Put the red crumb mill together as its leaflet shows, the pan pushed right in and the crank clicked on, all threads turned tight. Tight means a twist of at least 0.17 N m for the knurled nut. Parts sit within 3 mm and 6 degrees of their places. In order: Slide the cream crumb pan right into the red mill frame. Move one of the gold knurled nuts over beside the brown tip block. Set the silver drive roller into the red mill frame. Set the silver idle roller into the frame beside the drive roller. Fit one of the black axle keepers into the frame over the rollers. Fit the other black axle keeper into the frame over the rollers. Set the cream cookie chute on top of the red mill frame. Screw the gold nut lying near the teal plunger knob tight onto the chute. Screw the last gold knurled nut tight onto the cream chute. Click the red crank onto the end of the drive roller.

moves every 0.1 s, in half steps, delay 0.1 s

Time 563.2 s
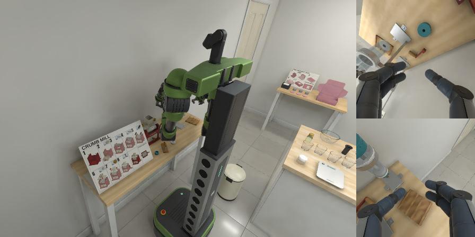C532 R565697640489577563599501517036t500473645i512526646m488526646e579701536 L491689595526583548405532497035t500526645i512474646m488475646e503691503

L520486537519466476500
L519484536520464477500
L518484534519464476500
L517484532519464476500
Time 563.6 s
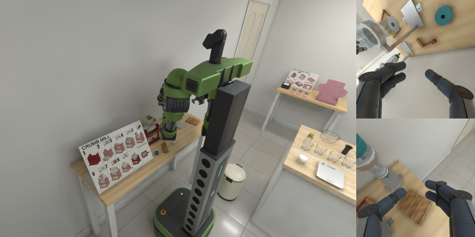C532 R565697640489577563599501517036t500473645i512526646m488526646e579701536 L495686602526573563413546482035t500526645i512474646m488475646e504691503

L515484531519466476500
L513484530518466477500
L511482529518464477500
L509482526517464475500
